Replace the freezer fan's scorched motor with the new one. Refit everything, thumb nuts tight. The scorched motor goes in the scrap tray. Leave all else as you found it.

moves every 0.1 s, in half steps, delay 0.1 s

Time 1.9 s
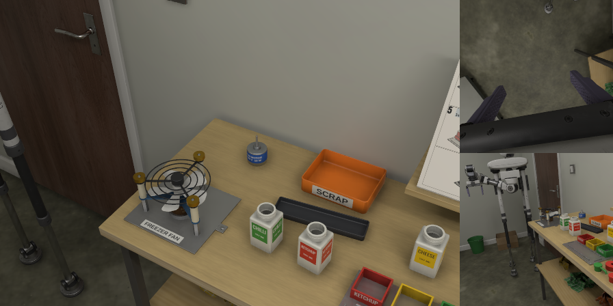C540 R296682436500600500564500577110e234648497

hold
B503501504
B511502514
B522504527
B533507540
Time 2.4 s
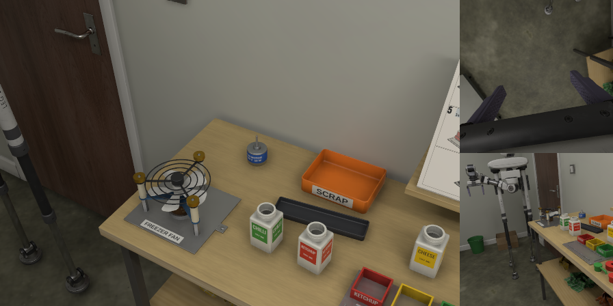C540 R302682435500600500562500579110e237648496

B543509552
B550511561
B554513567
B556514570
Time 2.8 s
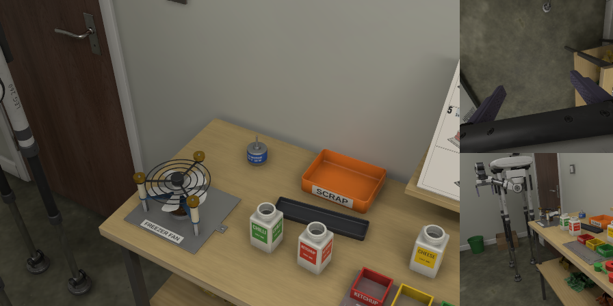C540 R343682435500600500548500588110e266648485

B557514571
B556513570
B552512565
B546511558
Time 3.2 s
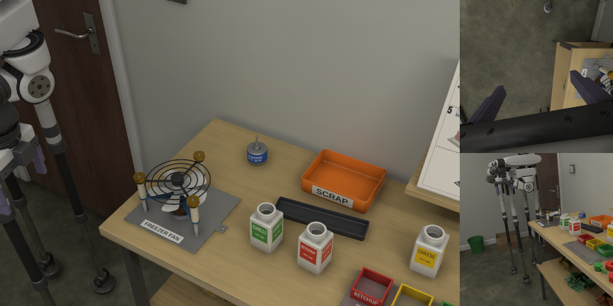C540 R395682445500600500528500596110e309648477

B539509548
B529506537
B519504524
hold
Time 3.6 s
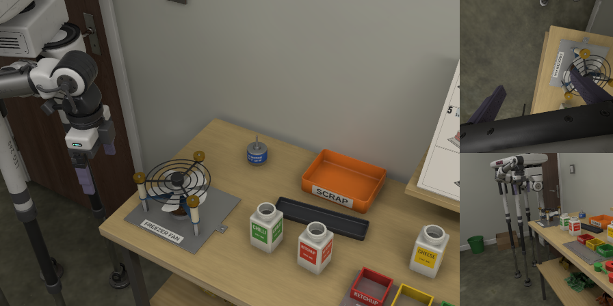C540 R424682456500600500516500599110e339648478

hold
hold
hold
hold
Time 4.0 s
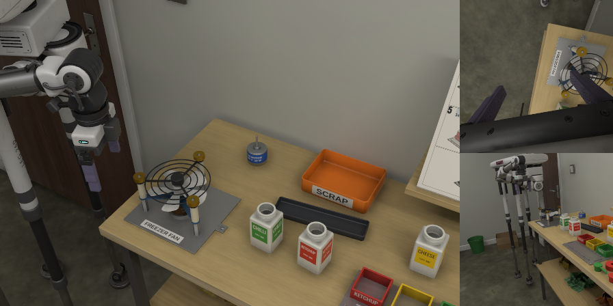C540 R427682458500600500515500599110e343648478

hold
hold
R508492512500514500460
R522488527500532500460e514488498
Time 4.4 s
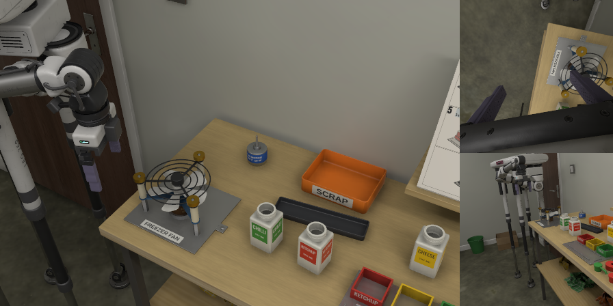C540 R427682458500600500516500599110e343648478

R536494547500550500460e524492491
R546506564500564500500e532494487
R555514574500572500460e540490486
R557518577500576500460e546496480
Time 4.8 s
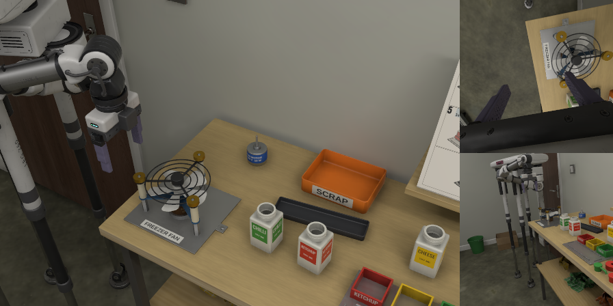C540 R436682470500600500554500584086e347646477

R557522577502578499464e551494482
R557526577502580499500e557502480
R557526577500580500500e564500481
R556526575500578500500e567498484
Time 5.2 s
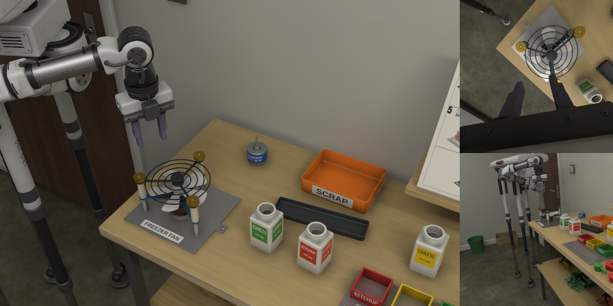C540 R448687486500600500591500540043e359645473

R556530575499578498500e572504484
R553534574501578497500e577518481
R547536566502572499500e573516485
R537536551500560500500
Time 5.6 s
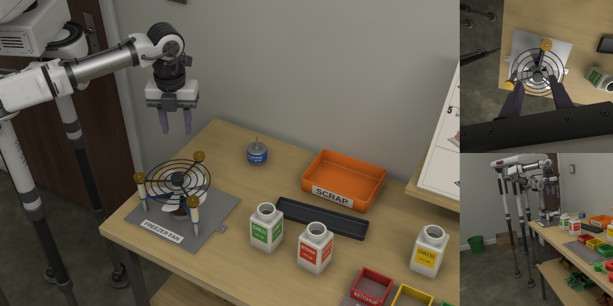C540 R460694503500600500599500484043e375646469

R524536531500540500500
R509534514502522499500
R501522502
R500506500499502498500
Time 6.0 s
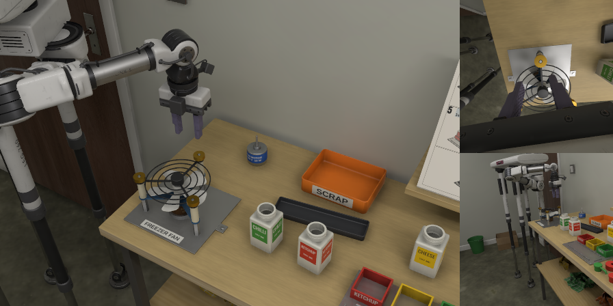C540 R464701509499600500591501459043e384646468

R500500500
R500500500500500500500
R500504500
R505520502500506500500
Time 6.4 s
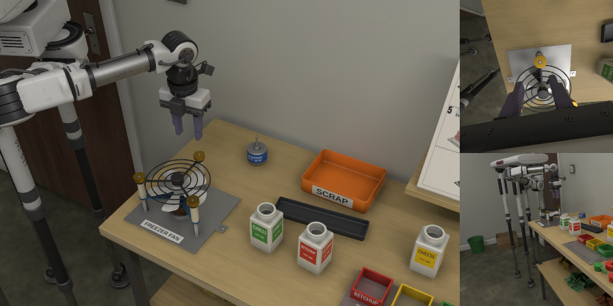C540 R464702509500600500591500458043e383646468

R512538506500510500500
R517554508500514500500
R518560509500516500500
R514552507500512500500e521510497
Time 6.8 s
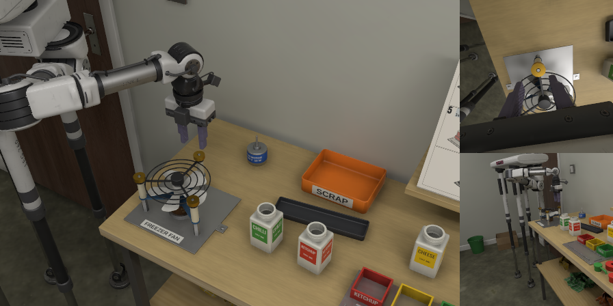C540 R467711510500600500587500451043e387648467

R509542505500508500500
R503534501
R500530500
R500518500
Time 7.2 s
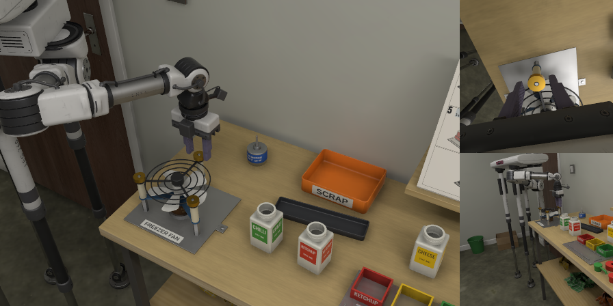C540 R468720510499600500584501446043e390651467

hold
hold
R500498500500500500460
R500500500500500500460
R500500500500500500460
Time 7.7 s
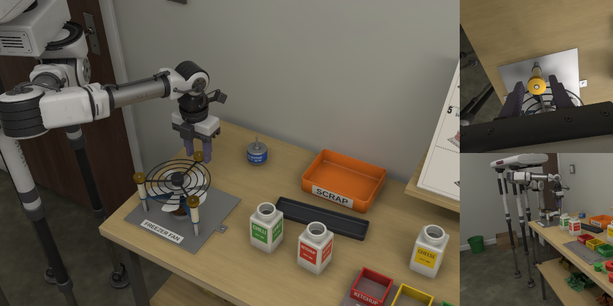C540 R468721511499600500584500446043e391652466

R500500500500500500463
hold
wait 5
R500500500500450500500
R500500500500400500500e500528491
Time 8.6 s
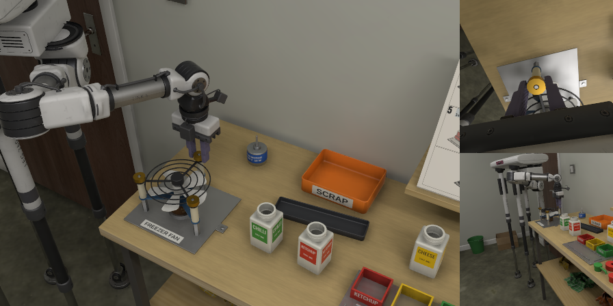C540 R469721510500600500584500446029e391652466

R500500500500382500500
R500500500500382500500e500532491
R500500500500382500500
R500500500500382500500e504532494
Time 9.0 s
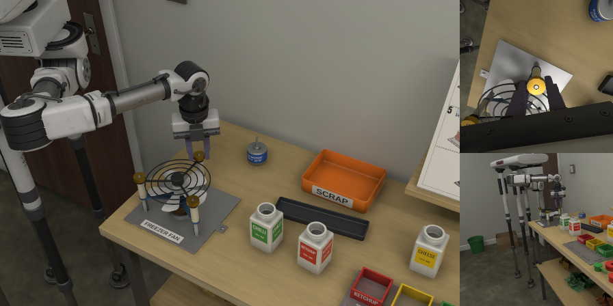C540 R469721510500600500597500524029e391659464

R500500500501382502500
R500500500501382502500e505526496
R500500500500382500500
R501500502500380500500e503522496
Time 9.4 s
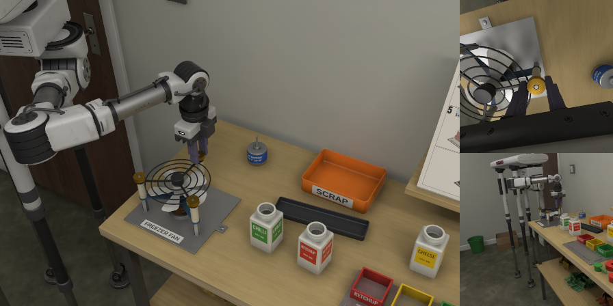C540 R469721510500600500543500590029e392665463

R501500502500380500500
R501500502500382500500
R500500500500382500500e504524498
R500500500500380500500
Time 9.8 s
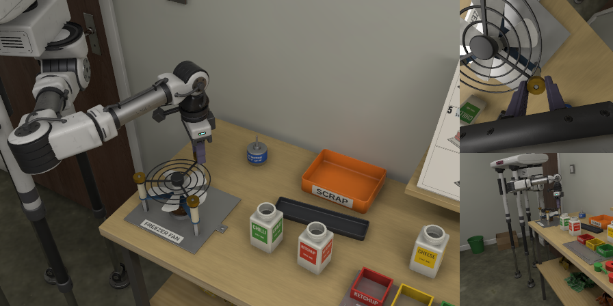C540 R469721510500600500456500590029e392671462

R501500502500380500500e504520498
R501500502500382500500
R501500502501382502500e504518498
R501500502500382500500
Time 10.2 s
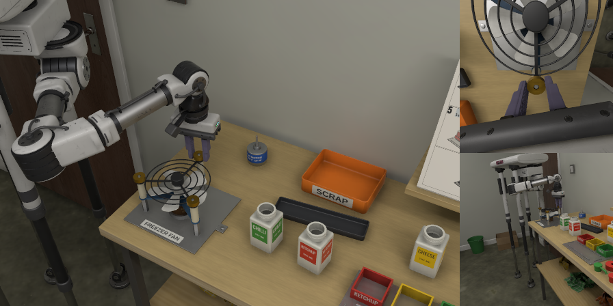C540 R469721510500600500403500522029e393676462

R501500502500382500500e498484501
R500500500500380500500e496470502
R500500500500380500500
R501500502500390500510e504512500
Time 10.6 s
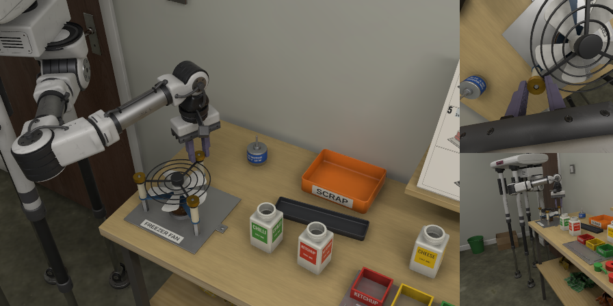C540 R469721510500600500421500438029e393675462

R501500502500432500508
R501500502500476500500
R501500502500496500500
hold
